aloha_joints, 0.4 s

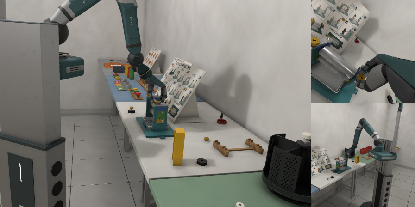R joints 53 40 129 -26 3, 355 -362 1021, 3 2 -100, 57 -82 0, 16, tips 14 31 124, 21 62 125, 4 62 125. Torso joints 849. Base. Camera -944 -892 1389, 89 37 -26, 39 -92 6
[0.924, 0.695, 2.250, -0.451, 0.054, 0.16, 0.014, 0.031, 0.124, 0.021, 0.062, 0.125, 0.004, 0.062, 0.125, 0.849, 0.000, 0.000, 0.000]

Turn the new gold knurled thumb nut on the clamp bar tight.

[0.945, 0.705, 2.275, -0.513, 0.318, 0.00, 0.019, 0.056, 0.115, 0.021, 0.047, 0.119, 0.004, 0.054, 0.121, 0.849, 0.000, 0.000, 0.000]
